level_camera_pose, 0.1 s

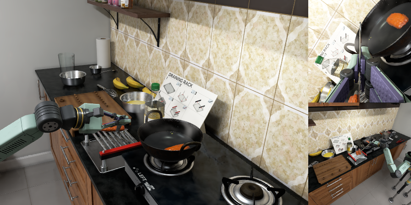R -87 442 878, 81 27 52, 14 77 -62, 1. Base. Camera 699, 1 39 92, 100 -4 0
R478611470581527552514577438001 B500500500

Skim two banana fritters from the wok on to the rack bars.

R477608474581531549516569430000
